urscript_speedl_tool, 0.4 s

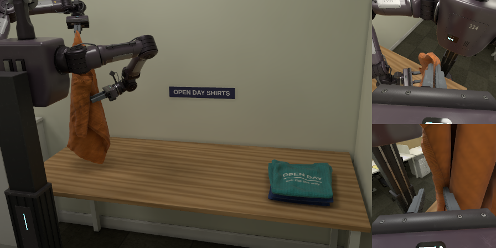R -505 509 1878, -88 26 -39, -41 0 91, 39. L -563 189 1964, 10 59 -80, -99 0 -13, 3. Base. Camera 938, -2 33 94, 100 5 0

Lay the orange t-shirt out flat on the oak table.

speedl(in_tool([-0.001, 0.031, -0.014, 0.00, 0.00, 0.00]), a=5) # right
rq_move(165) # right
speedl(in_tool([0.000, 0.000, 0.000, 0.00, 0.00, 0.00]), a=5) # left
rq_move(249) # left
set_base([0.000, 0.000, 0.000])
